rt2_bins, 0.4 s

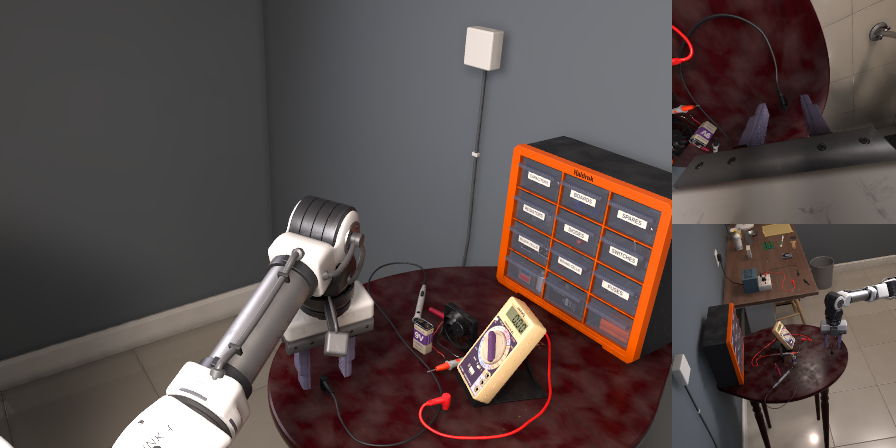R 656 402 789, -3 14 -99, -81 -58 -6, 46. Camera 813 -228 1320, -20 87 -44, 97 22 1

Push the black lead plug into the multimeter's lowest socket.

0 129 132 121 137 137 138 205
